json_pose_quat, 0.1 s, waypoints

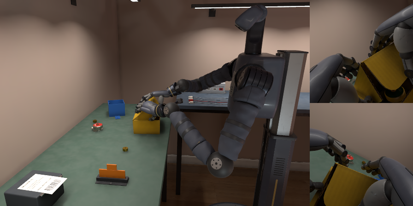R 538 -38 117, 39 25 -89, 91 5 41, 96, tips 14 -21 118, 21 104 125, 3 106 125, -13 107 122, -29 104 102. L 543 34 107, 43 -50 -75, -76 25 -60, 54, tips 16 -16 122, 21 -86 126, 4 -86 125, -13 -86 121, -28 -88 109. Base. Camera 244 1116 501, 22 -93 -28, -97 -23 0
{"right": {"position": [0.538, -0.038, 0.117], "rotation": [0.063, 0.652, 0.720, 0.228], "gripper": 0.096, "thumb": [0.014, -0.021, 0.118], "index": [0.021, 0.104, 0.125], "middle": [0.003, 0.106, 0.125], "ring": [-0.013, 0.107, 0.122], "little": [-0.029, 0.104, 0.102]}, "left": {"position": [0.543, 0.034, 0.107], "rotation": [0.051, -0.501, 0.790, -0.349], "gripper": 0.054, "thumb": [0.016, -0.016, 0.122], "index": [0.021, -0.086, 0.126], "middle": [0.004, -0.086, 0.125], "ring": [-0.013, -0.086, 0.121], "little": [-0.028, -0.088, 0.109]}, "base": [0.000, 0.000, 0.000]}

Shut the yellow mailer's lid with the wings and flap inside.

{"right": {"position": [0.552, -0.036, 0.118], "rotation": [0.064, 0.652, 0.719, 0.233], "thumb": [0.014, -0.016, 0.120], "index": [0.021, 0.106, 0.124], "middle": [0.004, 0.106, 0.125], "little": [-0.028, 0.104, 0.103]}, "left": {"position": [0.542, 0.032, 0.095], "rotation": [0.049, -0.481, 0.812, -0.327], "gripper": 0.043, "thumb": [0.016, -0.025, 0.123], "index": [0.021, -0.076, 0.125], "middle": [0.004, -0.080, 0.124], "ring": [-0.013, -0.083, 0.122], "little": [-0.028, -0.085, 0.109]}, "base": [-0.001, 0.000, 0.000]}
